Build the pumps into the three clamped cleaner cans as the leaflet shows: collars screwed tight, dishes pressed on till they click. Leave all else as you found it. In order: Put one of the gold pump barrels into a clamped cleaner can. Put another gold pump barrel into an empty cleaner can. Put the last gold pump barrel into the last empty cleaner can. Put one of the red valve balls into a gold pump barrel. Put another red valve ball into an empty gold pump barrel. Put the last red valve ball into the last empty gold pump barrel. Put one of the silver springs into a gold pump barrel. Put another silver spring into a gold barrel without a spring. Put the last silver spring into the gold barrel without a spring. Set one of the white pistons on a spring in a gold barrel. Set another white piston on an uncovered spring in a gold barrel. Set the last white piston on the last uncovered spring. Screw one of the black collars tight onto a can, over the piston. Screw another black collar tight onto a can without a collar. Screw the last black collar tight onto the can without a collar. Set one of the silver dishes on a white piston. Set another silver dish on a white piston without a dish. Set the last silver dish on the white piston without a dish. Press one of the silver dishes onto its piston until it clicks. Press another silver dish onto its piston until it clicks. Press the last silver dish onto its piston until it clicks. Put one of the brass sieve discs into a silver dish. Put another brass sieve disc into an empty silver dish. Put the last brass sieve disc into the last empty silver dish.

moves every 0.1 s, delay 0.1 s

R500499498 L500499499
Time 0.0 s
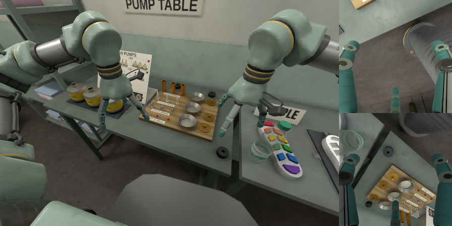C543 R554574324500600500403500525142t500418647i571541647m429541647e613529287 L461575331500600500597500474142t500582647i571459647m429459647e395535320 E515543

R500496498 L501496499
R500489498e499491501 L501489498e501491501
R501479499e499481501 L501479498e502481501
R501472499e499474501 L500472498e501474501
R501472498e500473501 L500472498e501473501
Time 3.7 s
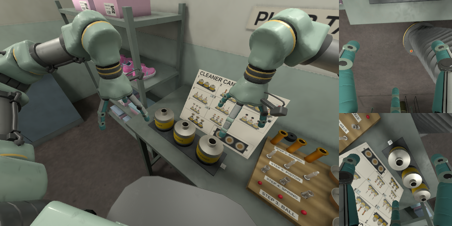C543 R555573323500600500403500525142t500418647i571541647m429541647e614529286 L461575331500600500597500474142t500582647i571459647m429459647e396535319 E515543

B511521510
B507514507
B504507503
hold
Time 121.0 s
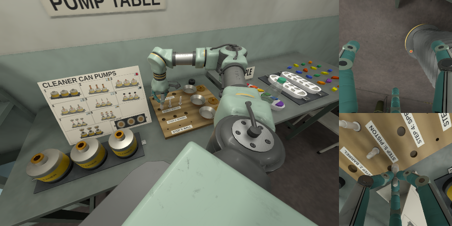C547 R489615380500600501431500428007t500488646i510505647m490506647e558551364 L386593203500600500536500593142t500582647i571459647m429459647e393548134 E450548

R462468453
R454472454
R449476456
R447478457
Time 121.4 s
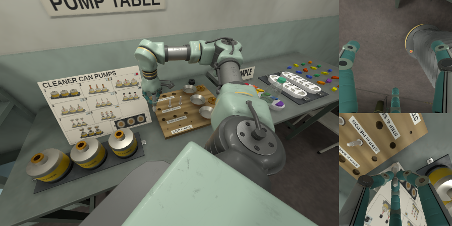C547 R479604365500600501431500428007t500488646i510505647m490506647e549546366 L386593203500600500536500593142t500582647i571459647m429459647e393548134 E450548

R446480458
R445481459i487495493
R444482460
R443483461
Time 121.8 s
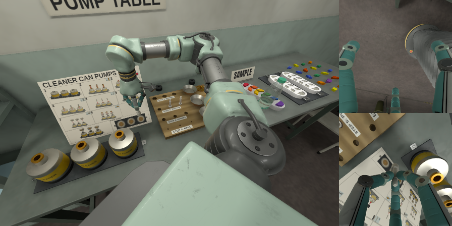C547 R461598351500600501431501428007t500488646i510505647m490506647e529543368 L386593203500600500536500593142t500582647i571459647m429459647e393548134 E450548

R443484462
R443484462
R443485462
R443485462
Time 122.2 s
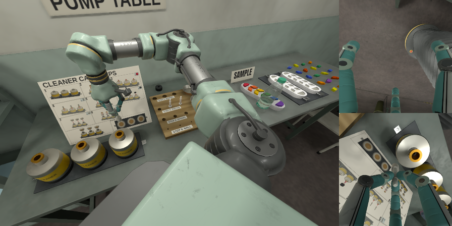C547 R442592339501600500431501428007t500488646i510505647m490506647e507540364 L386593203500600500536500593142t500582647i571459647m429459647e393548134 E450548

R442485463
R442486463
R442487464
R442489463
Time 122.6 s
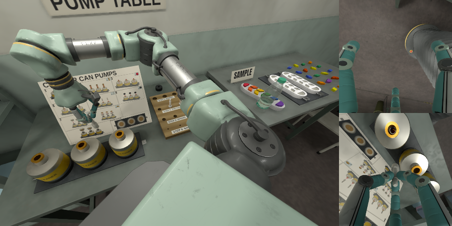C547 R422588326501600500431501428007t500488646i510505647m490506647e486536354 L387593203500600500536500593142t500582647i571459647m429459647e394548134 E450548

R442490463
R442492463
R442495463
R444499464
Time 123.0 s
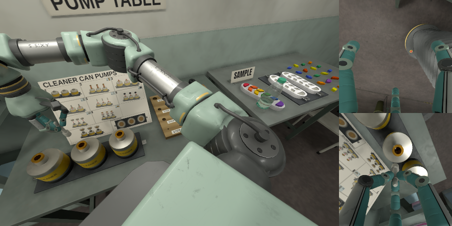C547 R402585314501600500431501428007t500488646i510505647m490506647e468533339 L387593203500600500536500593142t500582647i571459647m429459647e394547134 E450548

R446504466
R454512471
R464521477
R478524485
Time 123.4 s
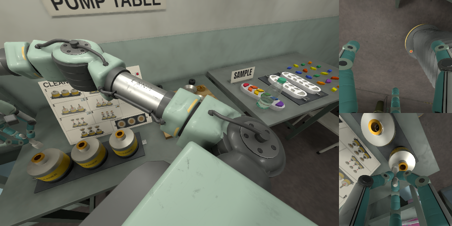C547 R383586303501600500431501428007t500488646i510505647m490506647e452533317 L387593203500600500536500593142t500582647i571459647m429459647e394547135 E450548

R490522493
R498515498
hold
hold
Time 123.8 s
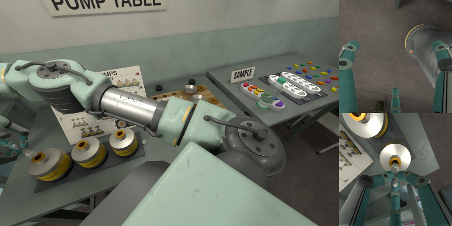C547 R377594299501600500431501428007t500488646i510505647m490506647e448539307 L387593203500600500536500593142t500582647i571459647m429459647e394547135 E450548

hold
R503499500
hold
hold
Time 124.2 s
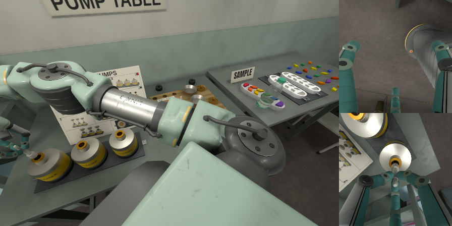C547 R377594299500600500431500428007t500488646i510505647m490506647e447539307 L387593203500600500536500593142t500582647i571459647m429459647e394547135 E450548

hold
R505499501
R506499501
hold
hold
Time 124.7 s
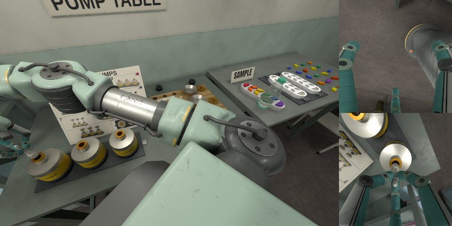C547 R377595299500600500431500428007t500488646i510505647m490506647e448539308 L387593203500600500536500593142t500582647i571459647m429459647e394547135 E450548

hold
R503501499
R504503498
hold
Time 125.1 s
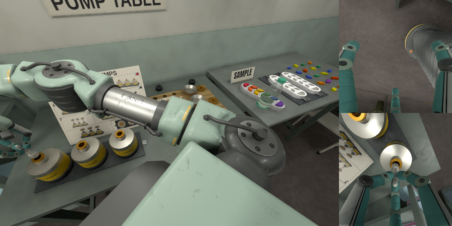C547 R377595299500600500431500428007t500488646i510505647m490506647e448539309 L387593203500600500536500593142t500582647i571459647m429459647e394547135 E450548

R504502499
R503502500m510493494
R503502500
R503503500
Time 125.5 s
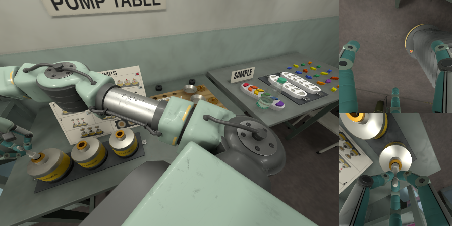C547 R378596299500600500431500428007t500488646i510505647m490505647e448540309 L387593203500600500536500593142t500582647i571459647m429459647e394547135 E450548

R503503500
hold
hold
hold
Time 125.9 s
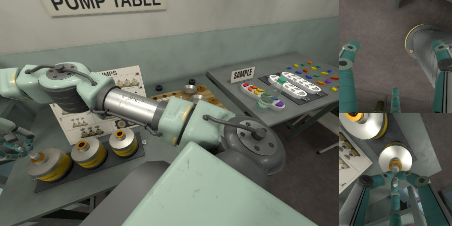C547 R378597299500600500431500428007t500488646i510505647m490505647e448541310 L387593203500600500536500593142t500582647i571459647m429459647e394547135 E450548

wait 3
R502499500
hold
R502499499
hold
hold
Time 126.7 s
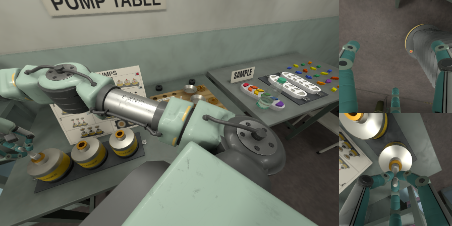C547 R378598299500600500431500428007t500488646i510505647m490505647e448541309 L387593203500600500536500593142t500582647i571459647m429459647e394547135 E450548

R503504500t500504498i494497497m505496497
R503510500t500499500i499500500m501500500
R503514500t500498500i501501500m499501500
R503513500t500497500i502502500m498501500
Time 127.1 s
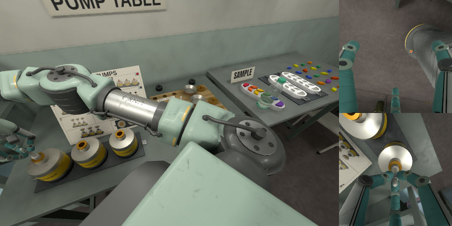C547 R378600299500600500431500428009t500487647i510506648m489506647e448542310 L387593203500600500536500593142t500582647i571459647m429459647e394547135 E450548

R503508500t500497499i503502499m497502499
Rt500493500i508505499m493504499
Rt500492500i510505500m491505500
Ri508504500
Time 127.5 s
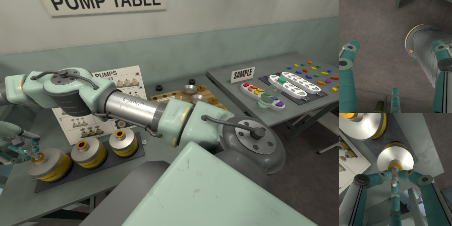C547 R378603298500600500431500428020t500481646i515509647m485508646e448544310 L387593203500600500536500593142t500582647i571459647m429459647e394547135 E450548

Rm496503500
R503497500i501501500
R503489500t500499500
R503479500
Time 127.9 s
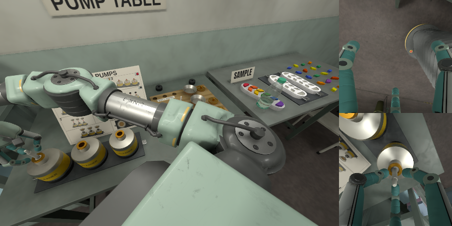C547 R378602298500600500431500428031t500477646i521512647m479512646e448544310 L387593203500600500536500593142t500582647i571459647m429459647e394547135 E450548

R504470501
R507466503
R518466512
R531469522
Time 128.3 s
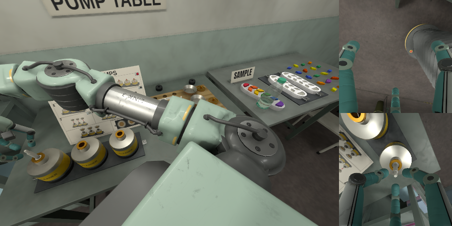C547 R378593299500600500431500428032t500476646i521512647m479512646e448539310 L387593203500600500536500593142t500582647i571459647m429459647e394547135 E450548

R545477533
R553485539499499500500
R558491542
R558496542
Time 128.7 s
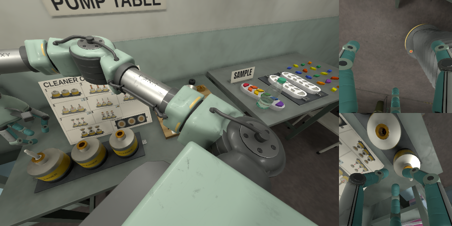C547 R392586310499600500431500427032t500476646i521512647m479512646e458533327 L387593203500600500536500593142t500582647i571459647m429459647e394547135 E450548

R558499541500499499500
R558502541
R558503541
R558505542500499500500
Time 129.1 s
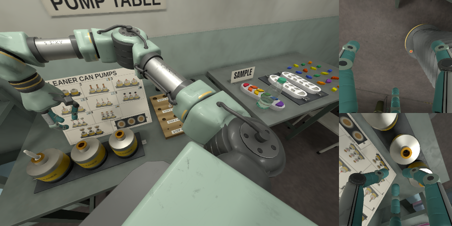C547 R410586323500600500432500427032t500476646i521512647m479512646e475533345 L387593203500600500536500593142t500582647i571459647m429459647e394547134 E450548

R558506543
R558507543
R557507543500499499500
R557508542
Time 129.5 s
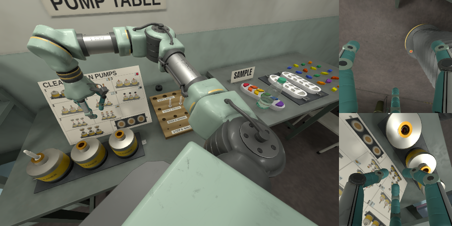C547 R429589337499600500433500426032t500476646i521512647m479512646e494535358 L387593203500600500536500593142t500582647i571459647m429459647e394548134 E450548

R557508542
R557509542500499500500
R557509542
R557510542500499500500
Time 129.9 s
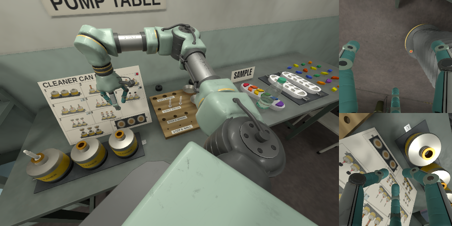C547 R447592352500600500434500425032t500476646i521512647m479512646e514537365 L386593203500600500536500593142t500582647i571459647m429459647e394548134 E450548

R557511542
R556512542500499499500
R556513541
R555513541500499500500
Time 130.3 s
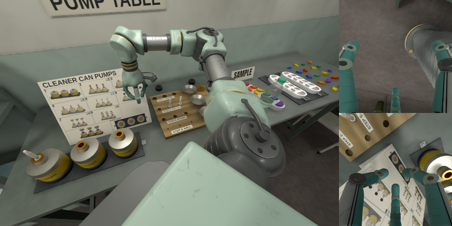C547 R465596366500600500434500425032t500476646i521512647m479512646e534540367 L386593203500600500536500593142t500582647i571459647m429459647e393548134 E450548

R554515540500499500500
R553516539
R551518537
R550520536
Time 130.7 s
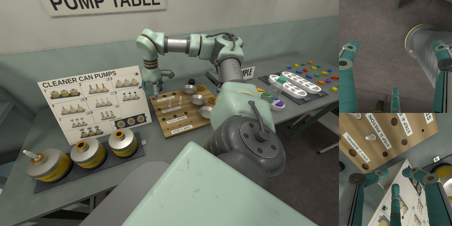C547 R483601379500600500435499424032t500476646i521512647m479512646e551543366 L386593203500600500536500593142t500582647i571459647m429459647e393548134 E450548

R548525535501499500500
R545530533
R534531525
R522528516
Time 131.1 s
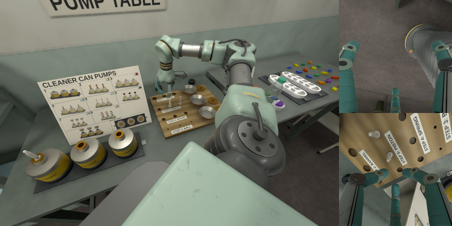C547 R498610391499600500436500423032t500476646i521512647m479512646e562547363 L386593203500600500536500593142t500582647i571459647m429459647e393548134 E450548

R511518507
hold
R501501499500500500500
hold
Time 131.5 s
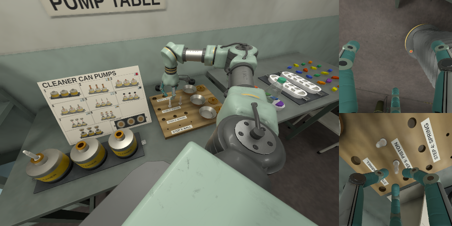C548 R502616394500600500436500423032t500476646i521512647m479512646e565550362 L386593203500600500536500593142t500582647i571459647m429459647e393548134 E450548

hold
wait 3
R499499499
R498499498
hold
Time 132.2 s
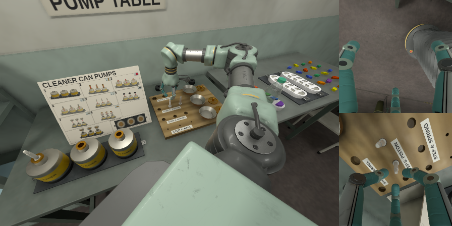C547 R502616394500600500436500423032t500476646i521512647m479512646e565550362 L386593203500600500536500593142t500582647i571459647m429459647e393548134 E450548

hold
hold
R500518499t500501500i498499500m501499500
R500534500t500505500i495497500m504498500
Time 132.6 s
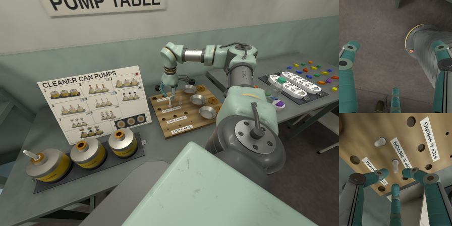C547 R502617394500600500436500423032t500476646i521512647m479512646e565550362 L386593203500600500536500593142t500582647i571459647m429459647e393548134 E450548

R501537500
R501524500t500505500i495497500m504498500
R501510499t500505500i495497500m504498500
Rt500505500i495497500m504498500
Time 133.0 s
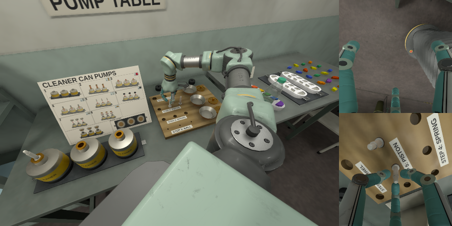C547 R501627394500600500436500423023t500481646i516509647m483510646e563553362 L386593203500600500536500593142t500582647i571459647m429459647e393548134 E450548

Rt500505500i495497500m504498500
Rt500505500i495497499m504497500
Rt500505500i495497499m504497500
Rt500505500i495497500m504497500
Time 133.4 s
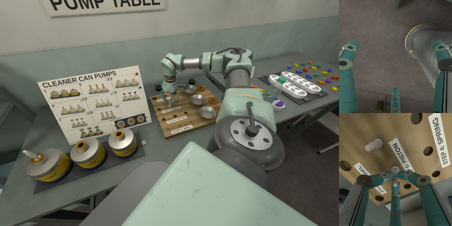C547 R501628394500600500436500423011t500487647i511506647m487508647e563553363 L386593203500600500536500593142t500582647i571459647m429459647e393548134 E450548

Rt500502499i497498498m503498498
Rt500505496i493496495m507496495
Rt500508495i489494492m511494493
R501498499
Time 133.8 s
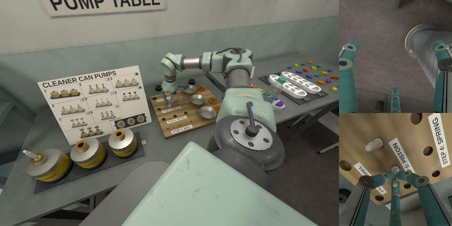C547 R501628394500600500436500423009t500488647i509505647m488507647e563553363 L386593203500600500536500593142t500582647i571459647m429459647e393548134 E450548

R500491499
R500482499
R496471496
R491462491
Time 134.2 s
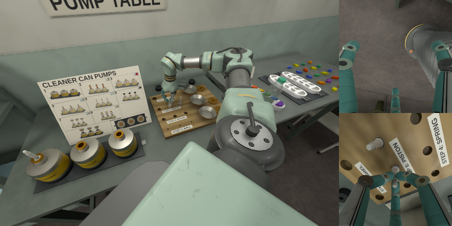C547 R501626394500600500436500423007t500489646i509505646m488507646e563553362 L386593203500600500536500593142t500582647i571459647m429459647e393547134 E450548

R480458480
R469458470
R460462461e473485508
R455467457e467484509
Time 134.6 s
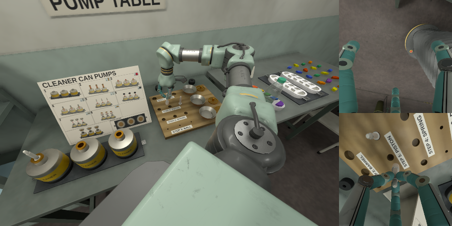C547 R496613389499600500436500423007t500489646i509505646m488507646e562549363 L386593203500600500536500593142t500582647i571459647m429459647e393548134 E450548

R453472456
R453476455
R453479456
R453481455
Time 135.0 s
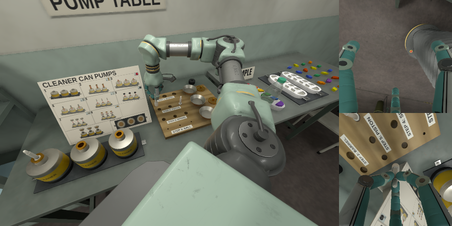C547 R481604375500600500436500423007t500489646i509505646m488507646e551544366 L386593203500600500536500593142t500582647i571459647m429459647e393548134 E450548

R452482455
R451483454
R450484453
R450485452
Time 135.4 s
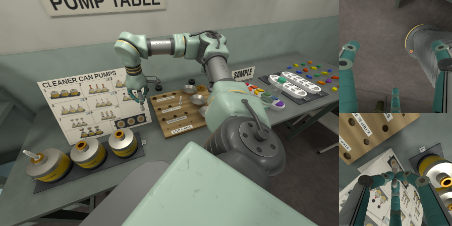C547 R464598360500600500436500423007t500489646i509505646m488507646e535541368 L386593203500600500536500593142t500582647i571459647m429459647e393547134 E450548

R450485452i491495495
R450486452
R450487452
R450487452
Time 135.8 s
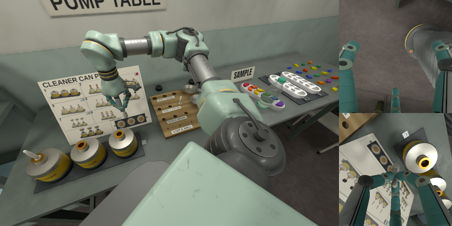C547 R448593344500600500436500423007t500489646i509505646m488507646e515539366 L386593203500600500536500593142t500582647i571459647m429459647e393547134 E450548

R450489452
R450490452
R450493453
R451495454
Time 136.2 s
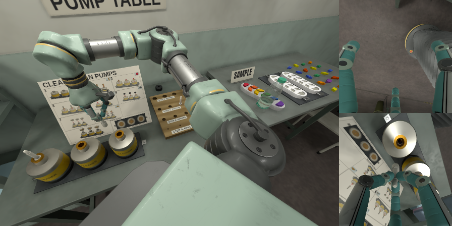C547 R430590329500600500436500423007t500489646i509505646m488507646e494537358 L386593203500600500536500593142t500582647i571459647m429459647e394547134 E450548

R456501459
R464507466
R478513478
R490515489
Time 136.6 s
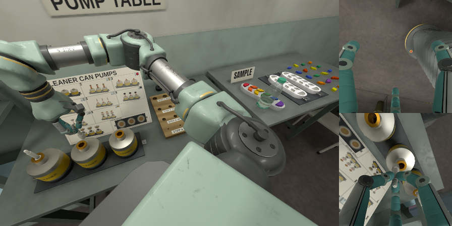C547 R415590315500600500436500423007t500489646i509505646m488507646e477536348 L387593203500600500536500593142t500582647i571459647m429459647e394547134 E450548

R498511496
hold
R502501500
hold
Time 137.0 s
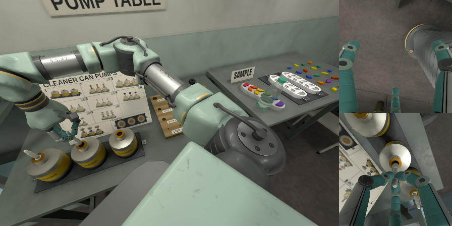C547 R412594312500600500436500423007t500489646i509505646m488507646e474539346 L387593203500600500536500593142t500582647i571459647m429459647e394547134 E450548

hold
hold
hold
R503499502
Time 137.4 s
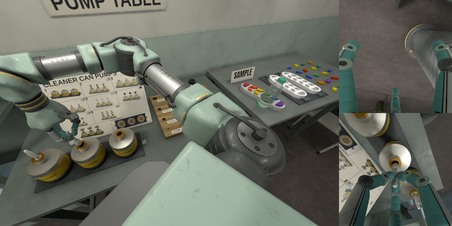C547 R412594312500600500436500423007t500489646i509505646m488507646e474539346 L387593203500600500536500593142t500582647i571459647m429459647e394547134 E450548

hold
hold
hold
Ri491496495m511493494
hold
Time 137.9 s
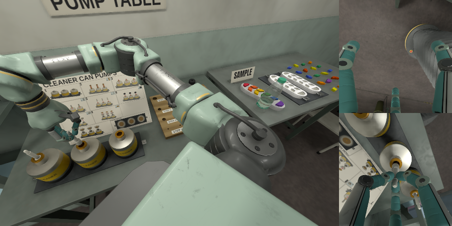C547 R412594312500600500436500423007t500489646i509505646m488507646e474539346 L387593203500600500536500593142t500582647i571459647m429459647e394547134 E450548

hold
R503501499501500501500
R504503498502500502500
R504504498
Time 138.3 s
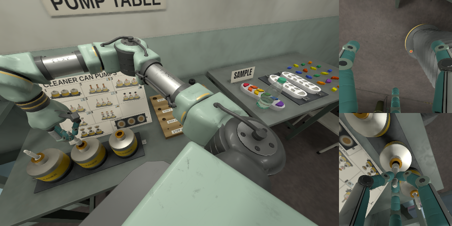C547 R412594312500600500436500423007t500489646i509505646m488507646e474540346 L387593203500600500536500593142t500582647i571459647m429459647e394547134 E450548

R503503498502500502500
R502503499
R502503500
R502503500500500500500
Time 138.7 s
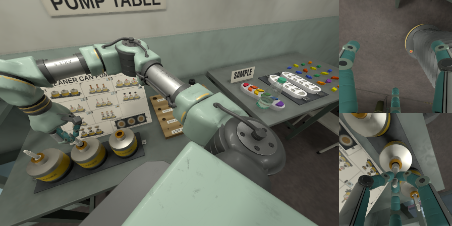C547 R413596311498600502436500423007t500489646i509505646m488507646e474540347 L387593203500600500536500593142t500582647i571459647m429459647e394547134 E450548

R502503501
R502502500
hold
hold
